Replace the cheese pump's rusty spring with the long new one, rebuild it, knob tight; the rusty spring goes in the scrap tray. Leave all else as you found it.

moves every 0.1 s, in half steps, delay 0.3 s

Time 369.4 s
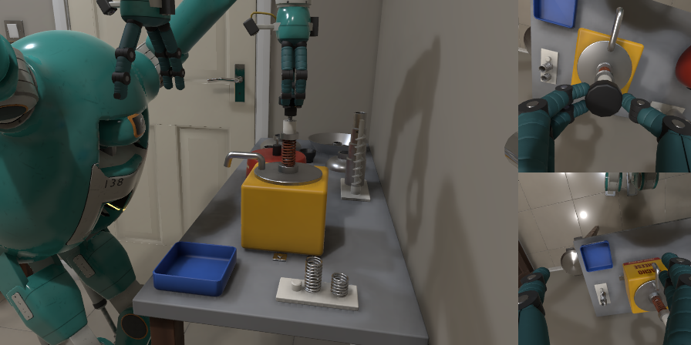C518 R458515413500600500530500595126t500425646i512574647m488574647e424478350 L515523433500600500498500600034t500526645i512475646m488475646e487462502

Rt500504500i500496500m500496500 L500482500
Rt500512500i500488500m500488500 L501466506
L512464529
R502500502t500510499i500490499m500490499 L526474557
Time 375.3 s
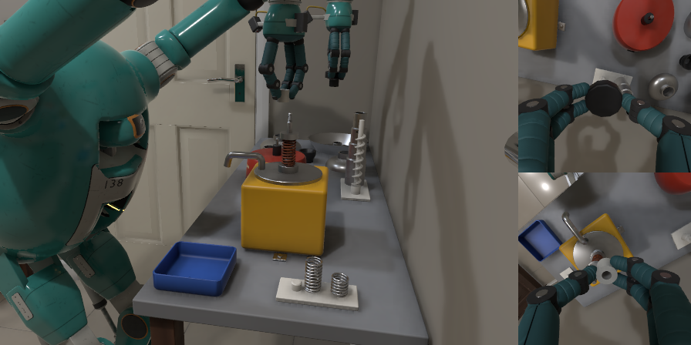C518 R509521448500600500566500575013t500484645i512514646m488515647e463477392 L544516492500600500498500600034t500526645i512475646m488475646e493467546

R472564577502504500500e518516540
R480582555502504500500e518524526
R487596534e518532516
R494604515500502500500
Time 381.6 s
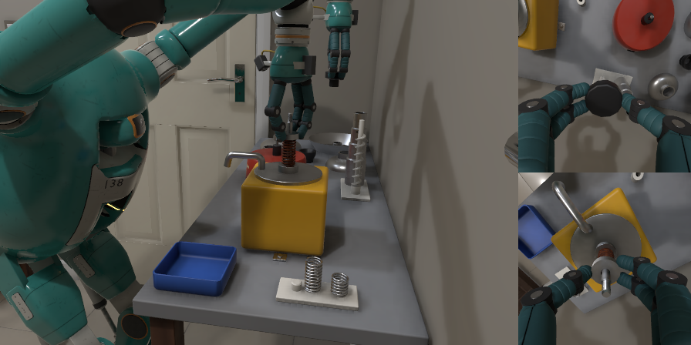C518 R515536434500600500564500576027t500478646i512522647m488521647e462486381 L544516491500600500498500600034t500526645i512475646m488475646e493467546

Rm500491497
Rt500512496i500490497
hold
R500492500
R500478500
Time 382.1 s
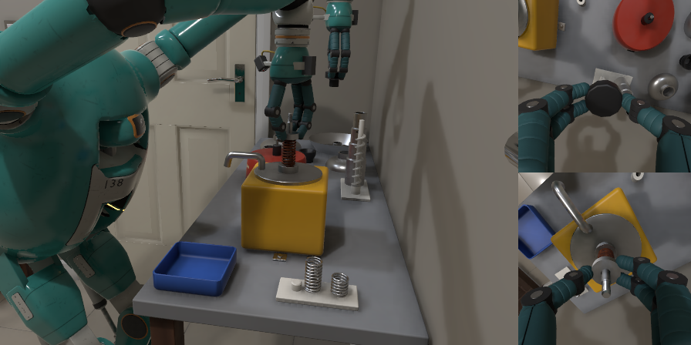C518 R515536434500600500564500576024t500479645i512521646m488520646e462486381 L544516491500600500498500600034t500526645i512475646m488475646e493467546

R500460500
R500442500
R497432505e493466519
R489432510e489462520
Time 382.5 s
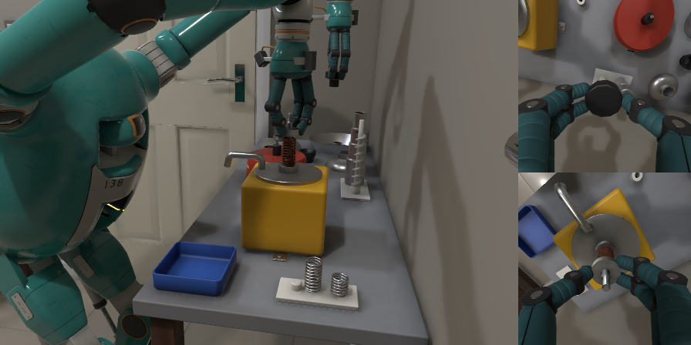C518 R515532433500600500564500576024t500479645i512521646m488520646e462484381 L544516491500600500498500600034t500526645i512475646m488475646e493467546

R467456525500502500500
R440496547500504500500
R420522560500504500500
R414532563500504500500e492488497
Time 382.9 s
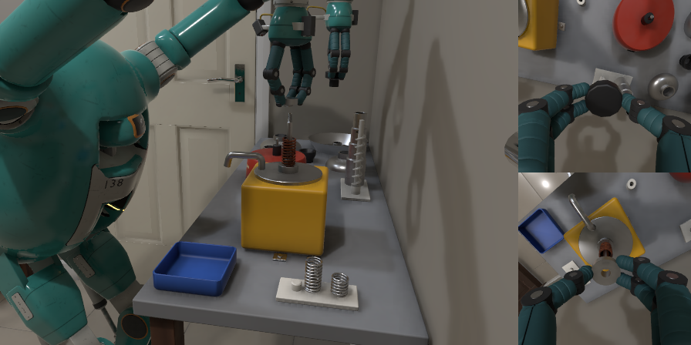C518 R511519436500600500565500576024t500479645i512521646m488520646e460478384 L544516492500600500498500600034t500526645i512475646m488475646e493468546

R418538562500504500500e497490505
R424550559500504502500e503498510
R434568550502504502500e512510510
R450586535e517522508
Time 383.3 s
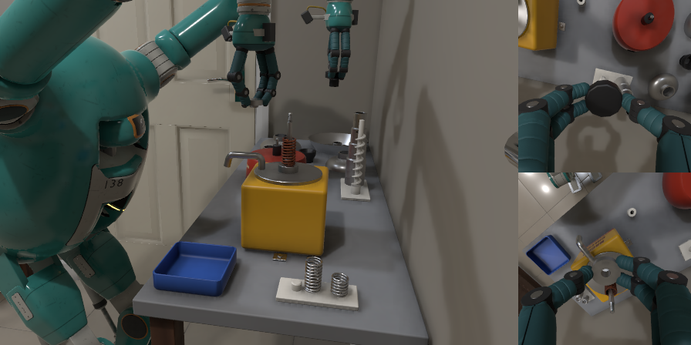C518 R494525449501600499567500574024t500479645i512521646m488520646e458475384 L544516491500600500498500600034t500526645i512475646m488475646e493467546

R471598522502504500500e521532505
R487608510e525542507 Lt500477492m500519494
R496610503500502502500
R498610500500502500500
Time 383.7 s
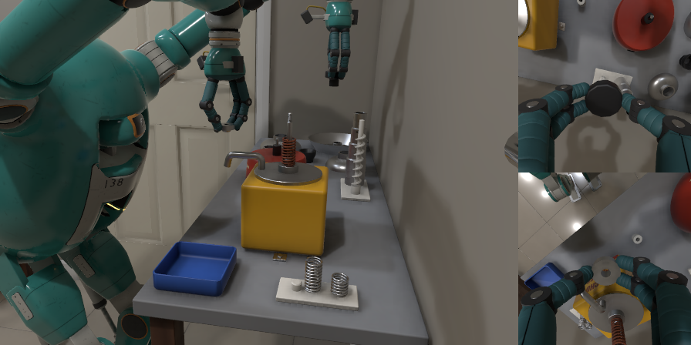C518 R483543458500600500569500572024t500479645i512521646m488520646e462479386 L544516491500600500498500600034t500526645i512475646m488475646e493467546

R498608498
R498606500500502500500e523556507
R500592500e520544509
R500568500500502500500
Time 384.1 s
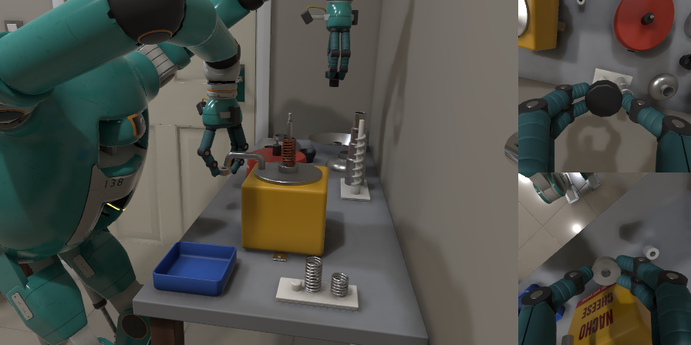C518 R482567458500600500571500571024t500479645i512521646m488520646e468491387 L544516492500600500498500600034t500526645i512475646m488475646e493467546

R500544500
R500526500
R500516498
hold
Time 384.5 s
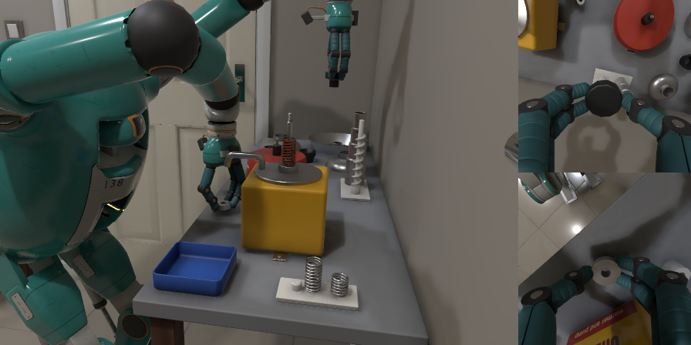C518 R482583458500600500572501570024t500479645i512521646m488520646e471500389 L544516492500600500498500600034t500526645i512475646m488475646e493467546

R500502500
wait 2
R500500500t500506498i500495499m500496499
R500498500t500501500i500500501m500500501
R500496500t500499500i500502500m500501500
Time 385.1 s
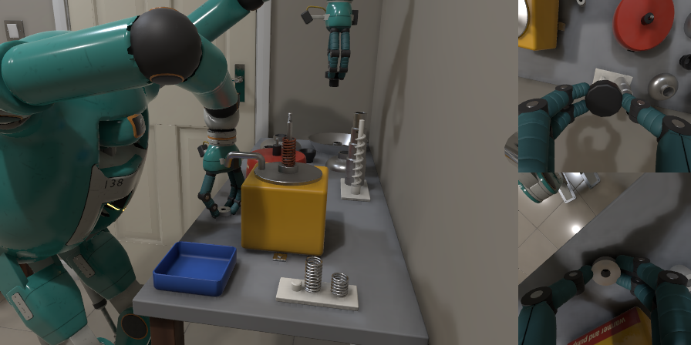C518 R482585458500600500572500570024t500479645i512521646m488520646e471501389 L544516491500600500498500600034t500526645i512475646m488475646e493467546

R500492500t500497500i500503500m500502500
R500476500t500496499i500503499m500503499
R500456500t500495500i500504500m500505500
R502430500500498500500i500503500m500505500
R502410500e480448491
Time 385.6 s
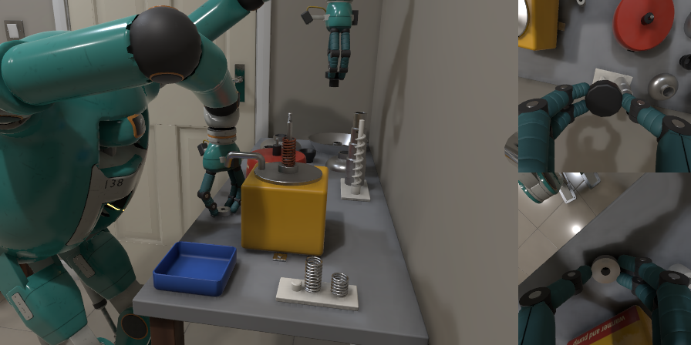C518 R482583458500600500572500570030t500476645i512524647m488522647e471499389 L544516492500600500498500600034t500526645i512475646m488475646e493467546

R502400500500498500500e477442493
R500396500500498500500e475444491
R500396500500498500500e475448497
R502398500500498500500
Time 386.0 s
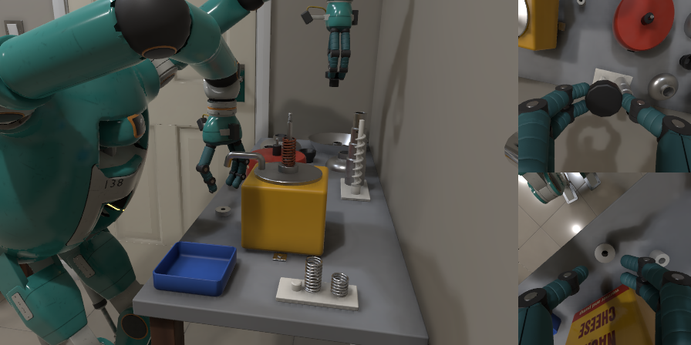C518 R482564458500600500571500571038t500472645i512527647m488527647e467489387 L544516491500600500498500600034t500526645i512475646m488475646e493468546

R511400494500496502500
R522404485
R538414470500498500500
R553428458498496500500e485482492
